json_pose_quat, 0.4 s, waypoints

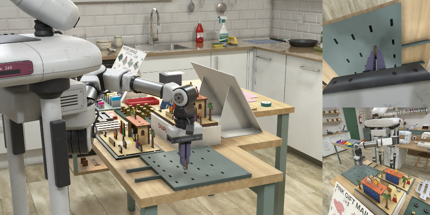R 609 -66 907, 0 0 -100, -97 25 0, 5. Base. Camera -355 -1253 1483, 57 78 -25, 81 -59 -1
{"arm": {"position": [0.609, -0.066, 0.907], "rotation": [0.000, -0.612, 0.791, 0.000], "gripper": 0.005}, "base": [0.000, 0.000, 0.000]}

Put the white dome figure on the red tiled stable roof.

{"arm": {"position": [0.633, 0.074, 0.954], "rotation": [0.000, -0.613, 0.790, 0.001], "gripper": 0.000}}
